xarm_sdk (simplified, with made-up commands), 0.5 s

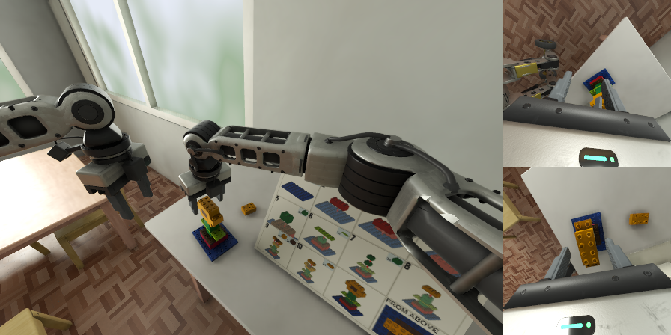R 464 168 900, 14 15 -98, 73 -68 0, 65. L 383 292 969, 1 0 -100, 100 -5 1, 55. Base. Camera 128 10 1258, 82 9 -57, 11 -99 0
right.set_servo_cartesian([464.0, 167.8, 900.2, -179.8, -11.8, 46.9])
right.set_gripper_position(503)
left.set_servo_cartesian([382.7, 292.0, 969.3, 179.7, -0.1, 87.1])
left.set_gripper_position(425)
base.move(0.0, 0.0, 0.0)

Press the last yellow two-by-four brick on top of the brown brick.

right.set_servo_cartesian([429.6, 134.4, 960.6, -179.8, -11.8, 46.9])
left.set_servo_cartesian([382.6, 292.0, 969.2, 179.7, -0.1, 87.1])
